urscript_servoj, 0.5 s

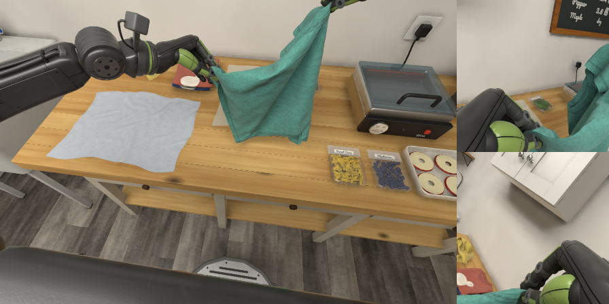R joints 87 53 -57 111 79 -51 19, 532 -105 1270, 41 39 -83, 60 57 56, 0, tips 15 41 125, 23 52 126, 8 52 126, -12 47 121, -28 49 109. L joints 76 62 -75 116 79 -30 59, 505 94 1121, 0 -75 -66, -97 17 -20, 0, tips 13 -45 125, 22 -50 126, 4 -50 127, -13 -47 122, -27 -49 109. Torso joints 470. Base. Head 8 56. Camera 106 10 1427, 55 8 -83, 14 -99 0
servoj([1.5234, 0.9254, -0.9897, 1.9447, 1.3826, -0.8857, 0.3371]) # right
rq_move(255) # right
set_thumb([0.015, 0.041, 0.125]) # right
set_index([0.023, 0.052, 0.126]) # right
set_middle([0.008, 0.052, 0.126]) # right
set_ring([-0.012, 0.047, 0.121]) # right
set_little([-0.028, 0.049, 0.109]) # right
servoj([1.3345, 1.0782, -1.3017, 2.0296, 1.3850, -0.5187, 1.0292]) # left
rq_move(255) # left
set_thumb([0.013, -0.045, 0.125]) # left
set_index([0.022, -0.050, 0.126]) # left
set_middle([0.004, -0.050, 0.127]) # left
set_ring([-0.013, -0.047, 0.122]) # left
set_little([-0.027, -0.049, 0.109]) # left
set_torso([0.470])
set_base([0.000, 0.000, 0.0000])
set_head([0.1405, 0.9765])

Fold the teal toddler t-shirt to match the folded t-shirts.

servoj([1.5551, 0.9542, -1.0188, 2.0544, 1.2010, -1.0215, 0.5935]) # right
set_thumb([0.022, 0.086, 0.098]) # right
set_index([0.018, 0.026, 0.113]) # right
set_middle([0.005, 0.038, 0.119]) # right
set_ring([-0.012, 0.048, 0.122]) # right
servoj([1.4774, 1.0997, -1.2639, 2.0647, 1.3509, -0.7151, 0.8884]) # left
set_thumb([0.021, -0.091, 0.097]) # left
set_index([0.018, -0.025, 0.111]) # left
set_middle([0.005, -0.034, 0.117]) # left
set_ring([-0.012, -0.048, 0.122]) # left
set_head([0.1386, 0.9765])
